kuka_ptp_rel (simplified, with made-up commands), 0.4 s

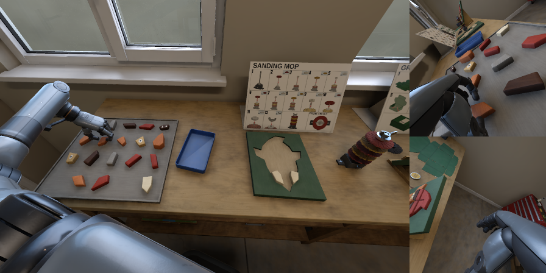R joints 130 88 -123 51 -96 108 -113, 489 -586 1181, -12 21 -97, -13 -97 -19, 96, tips 17 -13 122, 29 106 123, 6 107 125, -18 107 121. L joints -4 71 12 67 106 -91 -91, 389 619 801, 0 0 -100, -44 90 0, 19, tips 17 -22 108, 26 -70 109, 6 -44 75, -13 -41 66. Torso joints 588. Base. Head 22 48. Camera 123 29 1341, 62 25 -74, 37 -93 0

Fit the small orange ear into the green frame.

R: PTP_REL {A1 -0.03, A2 -0.05, A3 0.00, A4 -0.03, A5 0.02, A6 -0.01, A7 0.01}
L: PTP_REL {A1 0.74, A2 -0.63, A3 -0.78, A4 -0.86, A5 -0.58, A6 0.27, A7 -0.65}
L: GRIP(11.8)
L: SET_thumb({thumb_x 0.1, thumb_y -3.1, thumb_z 0.1})
L: SET_index({index_x -0.7, index_y 7.7, index_z 0.0})
